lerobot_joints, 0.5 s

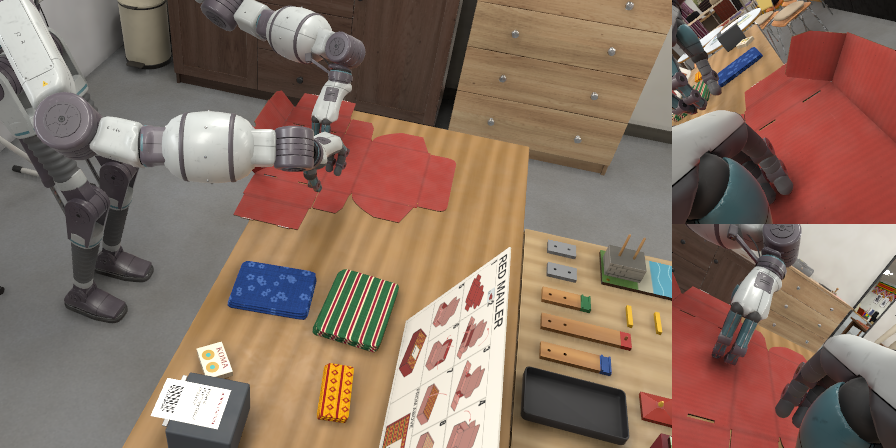R joints 61 33 -41 67 95 -65 -66, 809 -190 91, 8 25 -96, 30 92 26, 43, tips 21 26 153, 30 89 155, 6 90 154. L joints 57 18 -37 71 68 -78 -63, 745 39 22, 1 -1 -100, -3 100 -1, 35, tips 22 -33 152, 30 -88 154, 6 -89 154. Torso joints 525. Base. Camera 1075 -1407 1050, -14 73 -66, 97 25 8
{"right_j1.pos": 61.3, "right_j2.pos": 33.5, "right_j3.pos": -40.5, "right_j4.pos": 66.8, "right_j5.pos": 95.5, "right_j6.pos": -64.9, "right_j7.pos": -65.7, "right_grip.pos": 36, "right_thumb_x.pos": 21.1, "right_thumb_y.pos": 25.8, "right_thumb_z.pos": 152.9, "right_index_x.pos": 29.7, "right_index_y.pos": 89.5, "right_index_z.pos": 154.7, "right_middle_x.pos": 6.0, "right_middle_y.pos": 89.7, "right_middle_z.pos": 154.4, "left_j1.pos": 56.5, "left_j2.pos": 17.7, "left_j3.pos": -37.4, "left_j4.pos": 70.7, "left_j5.pos": 68.3, "left_j6.pos": -78.2, "left_j7.pos": -63.2, "left_grip.pos": 30, "left_thumb_x.pos": 22.0, "left_thumb_y.pos": -32.7, "left_thumb_z.pos": 151.9, "left_index_x.pos": 30.2, "left_index_y.pos": -87.6, "left_index_z.pos": 153.7, "left_middle_x.pos": 6.0, "left_middle_y.pos": -89.3, "left_middle_z.pos": 154.1, "t1.pos": 524.5, "forward.pos": 0.0, "left.pos": 0.0, "turn_left.pos": 0.0}

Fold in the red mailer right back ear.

{"right_j1.pos": 62.9, "right_j2.pos": 28.1, "right_j3.pos": -40.2, "right_j4.pos": 54.0, "right_j5.pos": 95.4, "right_j6.pos": -65.3, "right_j7.pos": -75.3, "right_grip.pos": 36, "right_thumb_x.pos": 21.7, "right_thumb_y.pos": 25.8, "right_thumb_z.pos": 152.6, "right_index_x.pos": 29.7, "right_index_y.pos": 89.6, "right_index_z.pos": 154.7, "right_middle_x.pos": 6.0, "right_middle_y.pos": 89.6, "right_middle_z.pos": 154.3, "left_j1.pos": 56.0, "left_j2.pos": 17.4, "left_j3.pos": -37.5, "left_j4.pos": 68.8, "left_j5.pos": 68.1, "left_j6.pos": -77.0, "left_j7.pos": -65.1, "left_grip.pos": 35, "left_thumb_x.pos": 21.8, "left_thumb_y.pos": -27.2, "left_thumb_z.pos": 153.4, "left_index_x.pos": 30.0, "left_index_y.pos": -89.4, "left_index_z.pos": 154.5, "left_middle_x.pos": 6.0, "left_middle_y.pos": -89.0, "left_middle_z.pos": 154.3, "t1.pos": 522.7, "forward.pos": -0.2, "left.pos": 0.0, "turn_left.pos": 0.0}
